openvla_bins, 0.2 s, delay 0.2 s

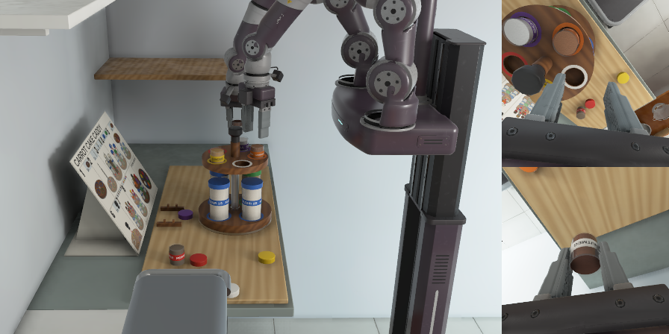R -44 -140 1949, 1 84 55, -98 -10 17, 36. L 13 -98 1578, -2 93 38, 63 30 -71, 52. Base. Camera 798, 1 -93 -37

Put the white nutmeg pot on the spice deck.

139 131 90 127 105 118 72 110 158 113 128 146 136 142 128 128 128
